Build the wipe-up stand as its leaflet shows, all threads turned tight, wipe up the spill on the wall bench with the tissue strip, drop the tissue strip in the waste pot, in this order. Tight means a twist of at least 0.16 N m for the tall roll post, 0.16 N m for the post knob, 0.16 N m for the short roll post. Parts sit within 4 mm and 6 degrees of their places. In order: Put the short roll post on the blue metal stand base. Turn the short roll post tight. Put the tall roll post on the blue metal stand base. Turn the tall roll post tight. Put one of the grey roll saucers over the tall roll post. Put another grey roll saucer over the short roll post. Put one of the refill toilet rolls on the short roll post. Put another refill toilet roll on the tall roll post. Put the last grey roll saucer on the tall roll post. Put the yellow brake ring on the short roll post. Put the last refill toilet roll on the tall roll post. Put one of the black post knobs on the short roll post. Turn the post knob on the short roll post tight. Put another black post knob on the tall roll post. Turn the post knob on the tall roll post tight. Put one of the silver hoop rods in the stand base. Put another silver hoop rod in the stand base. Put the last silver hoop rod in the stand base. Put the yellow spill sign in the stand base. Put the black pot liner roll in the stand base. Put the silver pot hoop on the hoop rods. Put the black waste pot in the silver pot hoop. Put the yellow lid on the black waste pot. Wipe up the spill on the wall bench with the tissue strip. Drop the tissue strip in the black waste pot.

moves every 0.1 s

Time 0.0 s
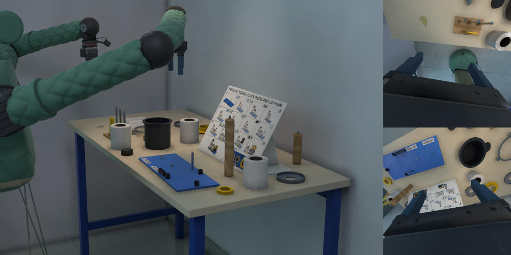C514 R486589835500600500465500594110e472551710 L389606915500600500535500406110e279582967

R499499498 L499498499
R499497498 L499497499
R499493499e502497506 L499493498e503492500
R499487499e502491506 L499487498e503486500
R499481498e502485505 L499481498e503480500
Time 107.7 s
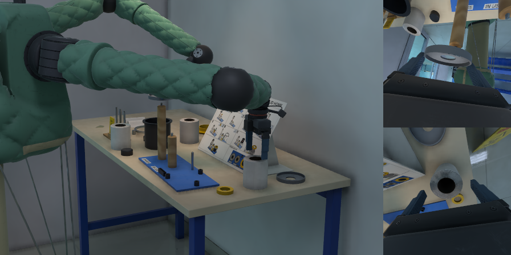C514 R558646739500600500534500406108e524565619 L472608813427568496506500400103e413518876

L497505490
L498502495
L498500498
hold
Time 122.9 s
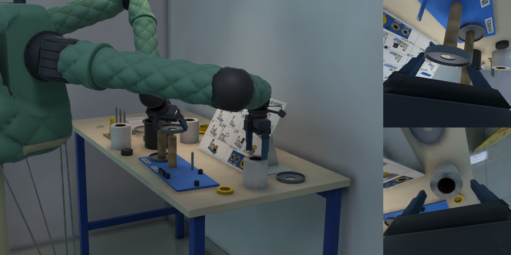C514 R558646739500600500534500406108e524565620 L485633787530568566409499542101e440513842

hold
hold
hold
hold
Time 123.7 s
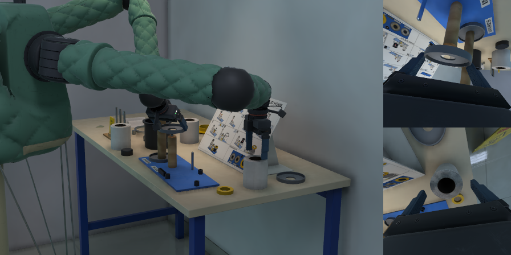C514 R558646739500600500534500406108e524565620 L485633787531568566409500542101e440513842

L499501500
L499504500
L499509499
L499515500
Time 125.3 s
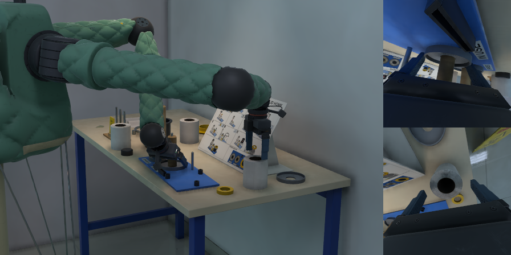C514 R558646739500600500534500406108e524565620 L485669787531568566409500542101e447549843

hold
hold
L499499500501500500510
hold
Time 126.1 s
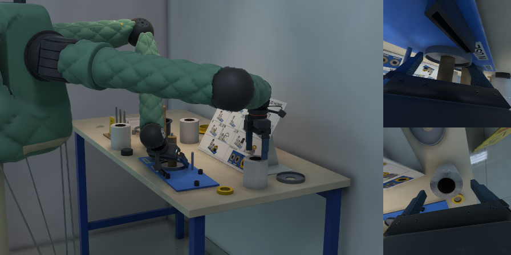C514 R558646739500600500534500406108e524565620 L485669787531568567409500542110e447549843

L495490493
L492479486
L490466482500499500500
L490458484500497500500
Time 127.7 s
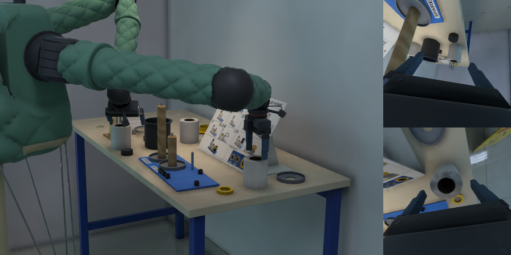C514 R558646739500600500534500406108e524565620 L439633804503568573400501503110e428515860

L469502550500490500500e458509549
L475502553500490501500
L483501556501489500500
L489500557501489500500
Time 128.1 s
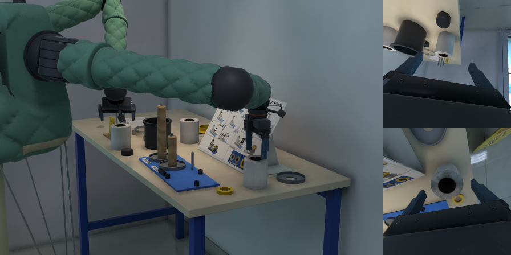C514 R558646739500600500534500406108e524565619 L429634825492568573401500488110e409516879

L493501558500490500500
L496501557500490500500
L497503553500491500500
L498506548500491500500
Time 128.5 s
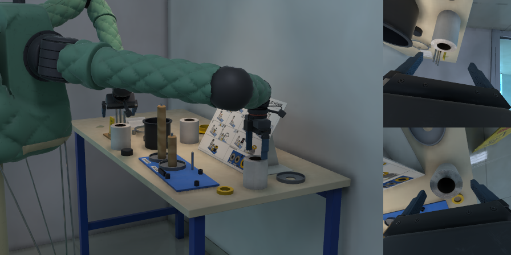C514 R558646739500600500534500406108e524565619 L427635849481568571403500474110e389514891

L498509537500493500500e475514517
L498512525501495500500e481526518
L498512513501497500500e492526512
L498509508
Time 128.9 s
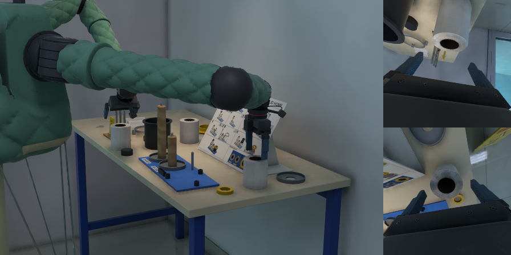C514 R558646739500600500534500406108e524565619 L426640860475568569406500466110e380521898

L499503503500499499500
L499501500
L499499499
hold
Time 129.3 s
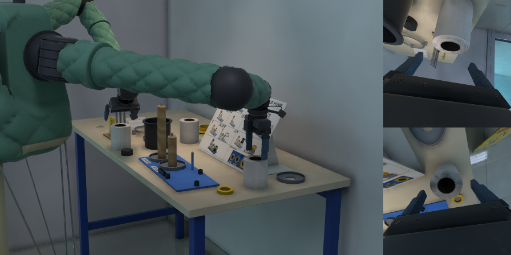C514 R558646739500600500534500406108e524565619 L427641861475568569406500465110e380522898

R498499501
R498506501
R498515501
R498522500
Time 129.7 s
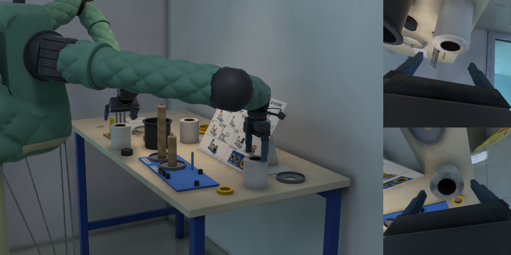C514 R558649739500600500534500406108e524566620 L426641861475568569406500465110e380522898

R499523500
R499519500
R499511501
R498505501
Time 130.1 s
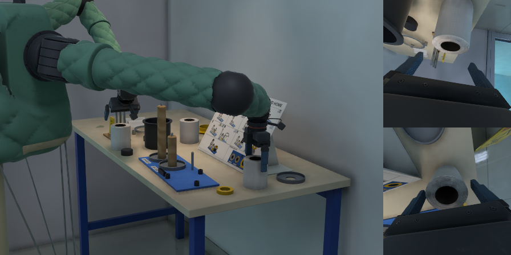C514 R558657739499600500534500406108e525569621 L427641861475568569406500465110e380522898

R498501500
hold
R499498500500500499465
R499498500
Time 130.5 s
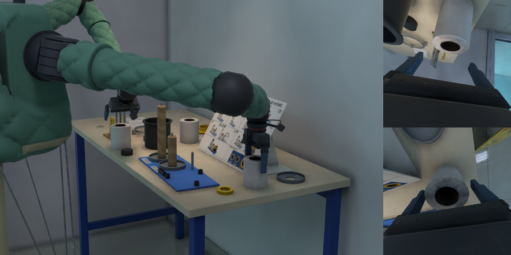C514 R558658739500600500534500406108e525569621 L426641861475568569406500465110e380522898

hold
hold
hold
hold
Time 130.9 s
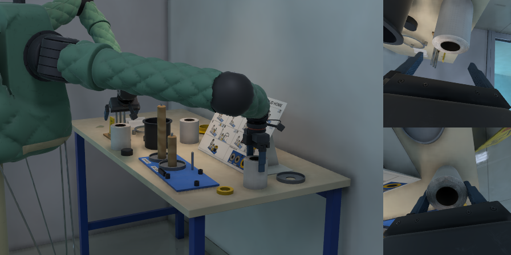C514 R558658739500600500534500406077e525569621 L427641861475568569406500465110e380522898

hold
hold
R499487500
R498475501
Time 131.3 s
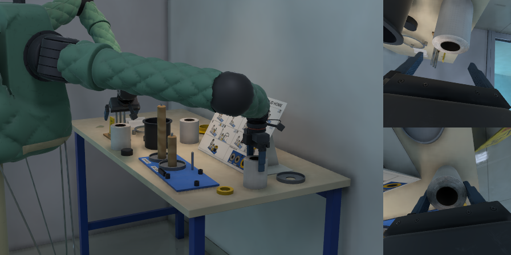C514 R558656739500600500534500406076e525569621 L427641861475568569406500465110e380522898

R494463503
R489457506
R481454512
R472459517e507490512
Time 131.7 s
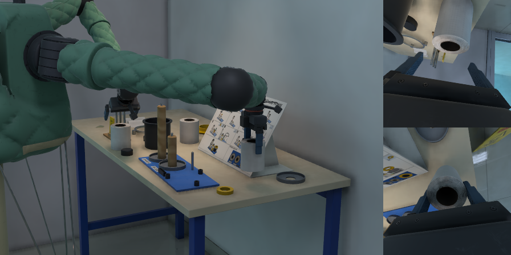C514 R554640742501600500534500406076e524565620 L426641861475568569406500465110e380522898

R465467522
R460472525
R457480526
R456482527
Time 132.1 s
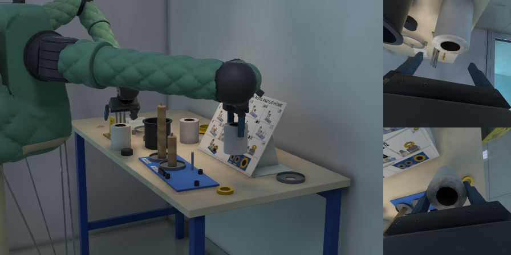C514 R539629751501600500534500406076e527563626 L426641861475568569406500465110e380522898

R455485527
R455485527e513499532
R455485527e514497535
R455485528e514497538
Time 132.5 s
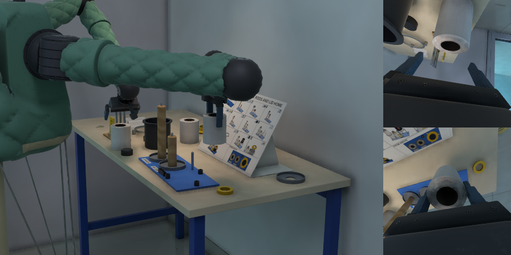C514 R521624762501600500534500406076e532561637 L427641861475568569406500465110e380522898

R455487527
R456484527
R454486527
R455487527
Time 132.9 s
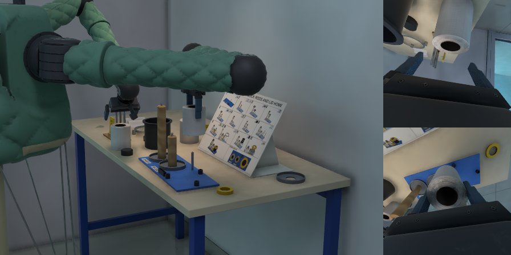C514 R502619774501600500534500406076e537561653 L427641861475568569406500465110e380522898

R458490526e509498545
R462494523
R471500517
R479505512
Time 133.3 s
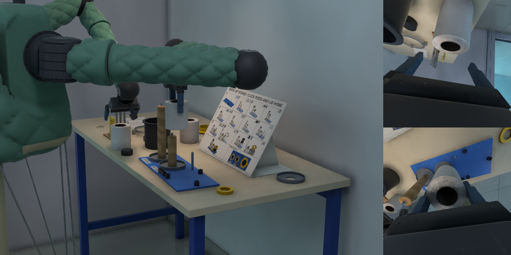C514 R487617783501600500534500406076e540561669 L426641861475568569406500465110e380522898

R487507507
R493505504
R496503501
hold
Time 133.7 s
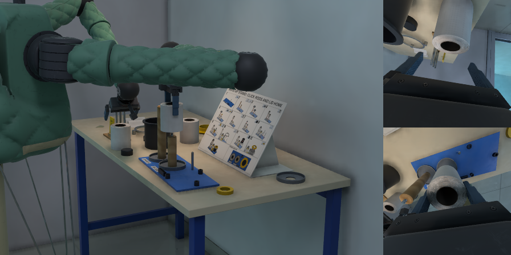C514 R484619785500600500534500406076e540562673 L426641861475568569406500465110e380522898

hold
hold
hold
hold
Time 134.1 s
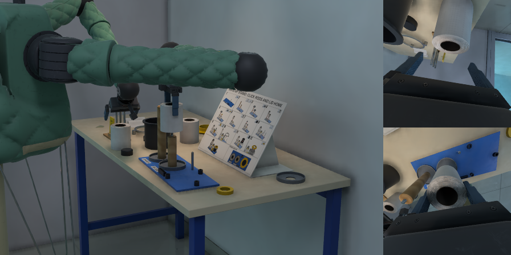C514 R484619785500600500534500406076e540563673 L426641861475568569406500465110e380522898

hold
hold
hold
R500501500
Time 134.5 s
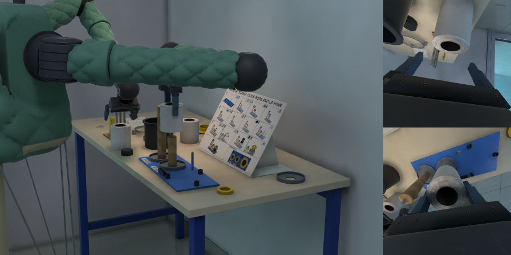C514 R484619785500600500534500406076e540563673 L426641861475568569406500465110e380522898

R500504501
R500508501
R499513500
R499522500
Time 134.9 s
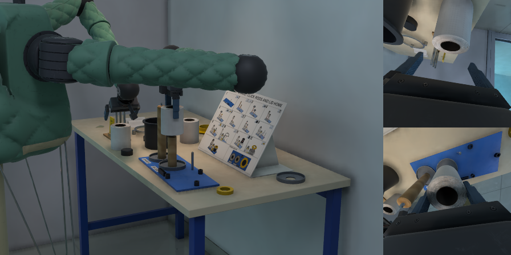C514 R484623785500600500534500406076e540565673 L426641861475568569406500465110e380522898

R498529499e499515502
R498534499e499517501
R499534500e499518501
R499535500e498520503
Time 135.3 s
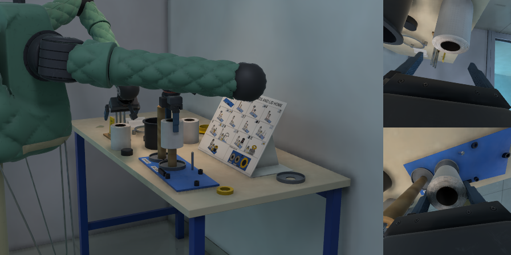C514 R484637785500600500534500406076e539571673 L426641861475568569406500465110e380522898

R499533500e498519503
R498532500e498518503
R498528500e498516503
R499521500
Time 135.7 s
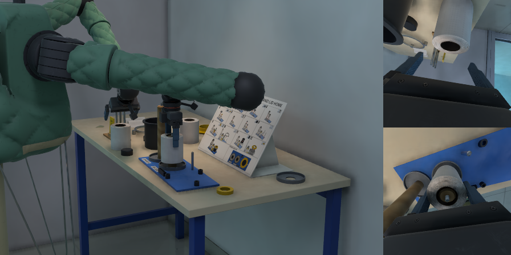C514 R484651785500600500534500406076e538578673 L426641861475568569406500465110e380522898

R499512500
R499505500
hold
hold
